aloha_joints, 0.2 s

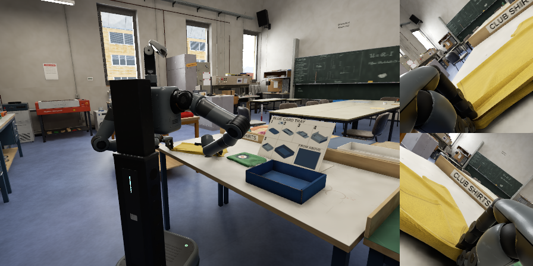R joints -14 72 -49 127 -46 -52 108, 412 -234 830, 42 -1 -91, 90 -5 42, 0, tips 14 37 124, 24 51 125, 6 54 127, -13 48 121. L joints -32 24 -33 124 -42 -35 52, 418 149 825, 42 -2 -91, -91 7 -42, 0, tips 13 -37 123, 24 -50 125, 6 -52 125, -13 -48 121. Torso joints 668. Base. Camera -909 -772 1292, 87 44 -22, 45 -89 -2
[-0.552, 0.411, -0.583, 2.171, -0.737, -0.610, 0.910, 0.00, 0.013, -0.037, 0.123, 0.024, -0.050, 0.125, 0.006, -0.052, 0.125, -0.013, -0.048, 0.121, -0.241, 1.248, -0.857, 2.222, -0.809, -0.902, 1.880, 0.00, 0.014, 0.037, 0.124, 0.024, 0.051, 0.125, 0.006, 0.054, 0.127, -0.013, 0.048, 0.121, 0.668, 0.000, 0.000, 0.000]

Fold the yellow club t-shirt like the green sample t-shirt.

[-0.575, 0.411, -0.584, 2.182, -0.753, -0.602, 0.914, 0.00, 0.022, -0.075, 0.102, 0.022, -0.026, 0.112, 0.006, -0.039, 0.118, -0.013, -0.048, 0.121, -0.268, 1.259, -0.855, 2.235, -0.834, -0.909, 1.894, 0.00, 0.023, 0.078, 0.102, 0.022, 0.027, 0.113, 0.006, 0.039, 0.118, -0.013, 0.047, 0.121, 0.668, 0.000, 0.000, 0.000]
